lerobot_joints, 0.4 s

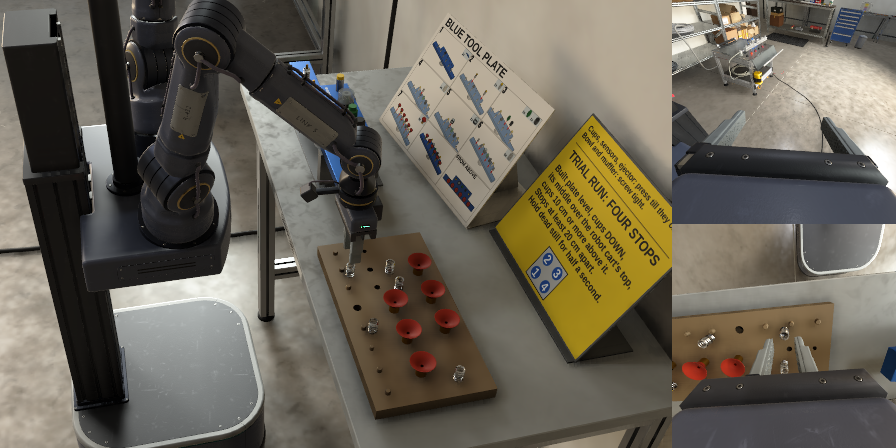R joints -25 12 -51 113 -11 52 -18, 357 -364 66, 0 0 -100, 1 100 0, 30. L joints 113 -11 11 101 -58 89 -69, -169 475 297, -86 -32 -41, -35 94 0, 110. Torso joints 485. Base. Camera -10 -1421 1102, 23 72 -66, 97 -25 6
{"right_j1.pos": -24.9, "right_j2.pos": 11.9, "right_j3.pos": -51.0, "right_j4.pos": 112.7, "right_j5.pos": -11.1, "right_j6.pos": 51.6, "right_j7.pos": -18.2, "right_grip.pos": 27, "left_j1.pos": 112.9, "left_j2.pos": -11.1, "left_j3.pos": 11.2, "left_j4.pos": 101.1, "left_j5.pos": -58.3, "left_j6.pos": 88.6, "left_j7.pos": -68.9, "left_grip.pos": 100, "t1.pos": 485.0, "forward.pos": 0.0, "left.pos": 0.0, "turn_left.pos": 0.0}

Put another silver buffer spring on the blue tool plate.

{"right_j1.pos": -24.6, "right_j2.pos": 12.2, "right_j3.pos": -50.9, "right_j4.pos": 113.1, "right_j5.pos": -10.9, "right_j6.pos": 50.8, "right_j7.pos": -18.3, "right_grip.pos": 27, "left_j1.pos": 112.9, "left_j2.pos": -11.1, "left_j3.pos": 11.2, "left_j4.pos": 101.1, "left_j5.pos": -58.3, "left_j6.pos": 88.6, "left_j7.pos": -68.9, "left_grip.pos": 100, "t1.pos": 485.0, "forward.pos": 0.0, "left.pos": 0.0, "turn_left.pos": 0.0}
